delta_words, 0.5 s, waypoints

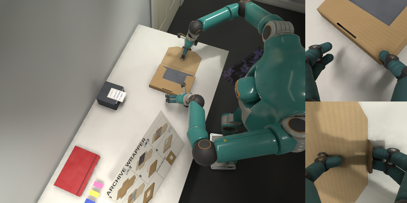R 184 1237 950, -12 99 8, 40 -3 92, 46, tips 0 -32 129, 12 32 131, -12 31 131. L 108 1186 611, -32 78 54, 94 19 28, 85, tips 0 52 146, 12 -50 147, -12 -50 146. Base. Camera 1239, -2 90 44, 100 2 0

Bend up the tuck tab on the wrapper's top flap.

R left 7 near 14 tipaway 4 tipleft 1 open 1t500500500i500499500m500500499 L left 1 down 10 near 2 tipnear 1 tipleft 1 open 3t500503500i500501500m500500500 B500500500
